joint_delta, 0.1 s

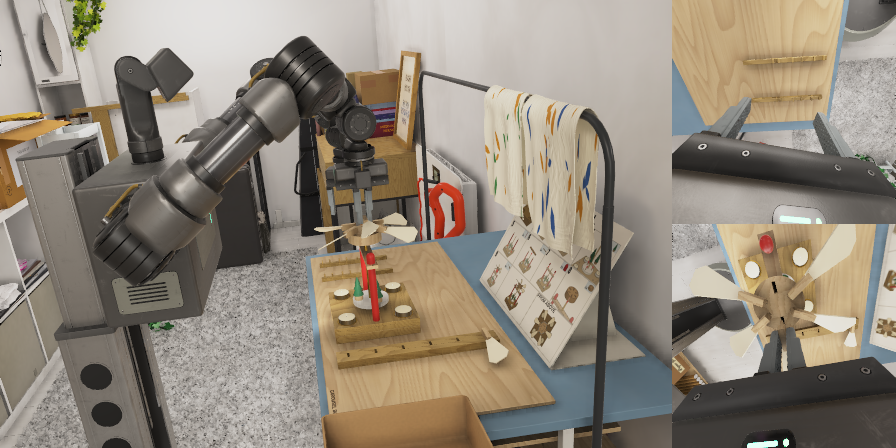R joints 128 -5 -108 91 -66 37 -83, 469 32 1016, 0 1 -100, 100 1 0, 9. L joints 133 46 -136 116 -66 20 46, 467 367 931, 0 0 -100, -96 28 0, 88. Torso joints 631. Base. Camera 350 -1137 1407, 5 95 -32, 99 -8 -11

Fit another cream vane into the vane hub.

R499500500501500499501491 B500500500
